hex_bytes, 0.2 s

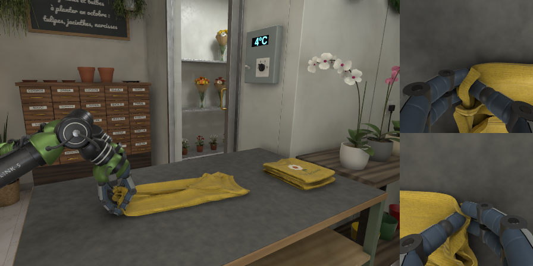R -217 341 591, 8 100 5, -89 9 -45, 0, tips 0 -9 145, 12 3 147, -12 4 146. L -261 342 702, 10 99 3, 95 -11 29, 0, tips 0 9 144, 12 -4 146, -12 -5 146. Base. Camera 1166, 0 22 98, 100 -1 0

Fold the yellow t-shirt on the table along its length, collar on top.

7F18837C08067CF805FFF8008008008008008008008008007F87867C38037E27FCFFF800800800800800800800800800800800800
